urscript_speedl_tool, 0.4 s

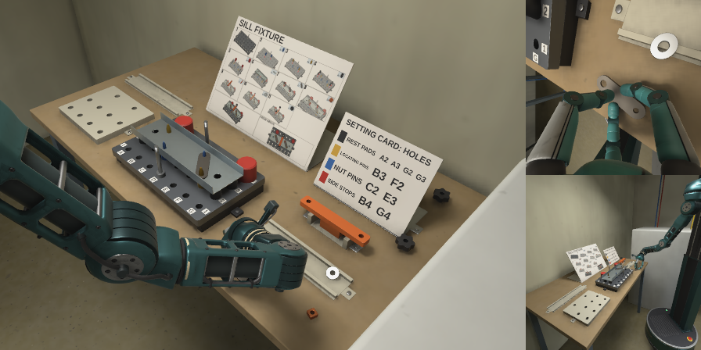R -52 755 602, -26 87 41, 47 49 -73, 17, tips 0 -7 148, 18 10 153, -19 11 153. Base. Camera 776, 1 66 76, 100 -1 0

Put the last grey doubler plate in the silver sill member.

speedl(in_tool([0.001, -0.022, -0.026, 0.00, 0.00, 0.00]), a=5)
rq_move(254)
set_thumb([0.000, 0.000, 0.000])
set_index([0.000, 0.000, 0.000])
set_middle([0.000, 0.000, 0.000])
set_base([0.000, 0.000, 0.000])
